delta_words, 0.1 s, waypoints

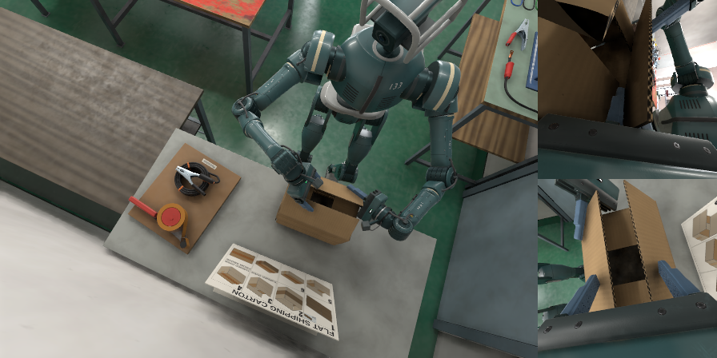R 183 912 246, 56 79 -25, -38 -3 -93, 93. L 320 959 278, -63 32 71, 21 -81 55, 11. Base. Camera 1162, 3 95 31, 100 -3 0

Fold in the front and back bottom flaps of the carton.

R left 1 down 9 tipaway 1 close 1 L down 2 near 2 tipaway 1 open 5 B500500500
